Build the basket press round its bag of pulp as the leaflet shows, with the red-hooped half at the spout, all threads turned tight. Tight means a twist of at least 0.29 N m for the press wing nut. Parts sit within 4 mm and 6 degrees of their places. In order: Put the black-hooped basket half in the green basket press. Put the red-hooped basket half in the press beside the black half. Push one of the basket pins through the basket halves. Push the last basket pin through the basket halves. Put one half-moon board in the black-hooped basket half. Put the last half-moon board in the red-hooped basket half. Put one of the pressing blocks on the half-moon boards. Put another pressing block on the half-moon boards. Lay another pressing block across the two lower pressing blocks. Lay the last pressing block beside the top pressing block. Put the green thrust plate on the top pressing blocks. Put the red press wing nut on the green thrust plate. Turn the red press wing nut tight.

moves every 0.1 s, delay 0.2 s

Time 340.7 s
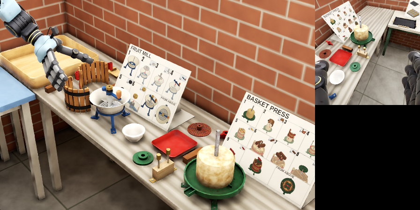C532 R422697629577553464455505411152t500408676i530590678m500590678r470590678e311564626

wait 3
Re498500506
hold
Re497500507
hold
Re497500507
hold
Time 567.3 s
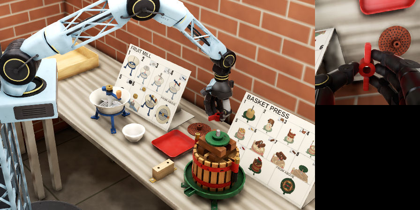C532 R566766663501600500453501588027t500473675i530513678m500523678r470513678e483623627

R489461457500505501500
R492462455500505501500
R493463454500505501500
R494465452500505501500
R495467451500505501500
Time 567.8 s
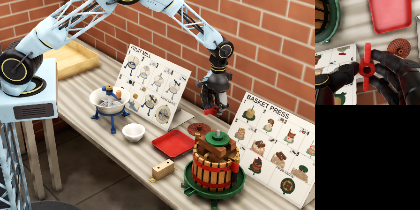C532 R560747642501600500461500592026t500473675i530513678m500523678r470513678e472607614

R496468451500505501500
R496469451500505501500
R496470450499505500500
R496470449499505500500
R496473448500505500500
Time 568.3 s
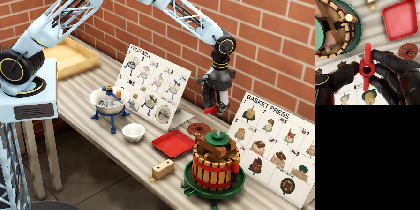C532 R558731617501600500469500595026t500473675i530513678m500523678r470513678e462598603

R497475448500505501500
R497481449500506501500
R498485454500506500500
R498493464500505500500
R499500474499503500500
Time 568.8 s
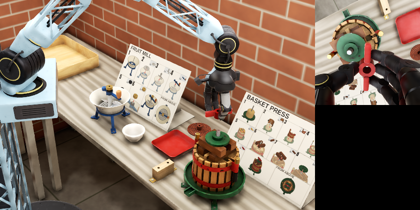C532 R556720592500600500478500598026t500473675i530513678m500523678r470513678e455594593

R499508486499502500500
R500511494
R499507499
R500502500500500500500
R500499501
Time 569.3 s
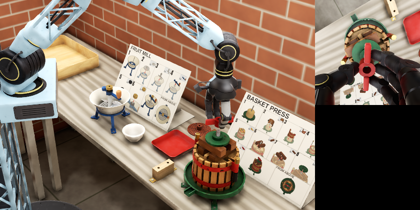C532 R556723584500600500481500598026t500473675i530513678m500523678r470513678e455595590

hold
hold
R499504500500500498500
R498509499499500497500
R498511499499500497500
R500508500
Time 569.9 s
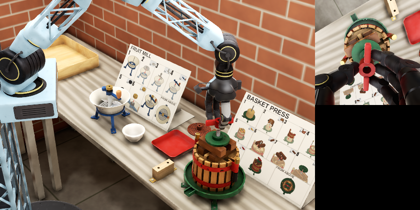C532 R555724584502600500481500598026t500473675i530513678m500523678r470513678e456595590

R500507500
R499506499
R499506500
R500506500
hold
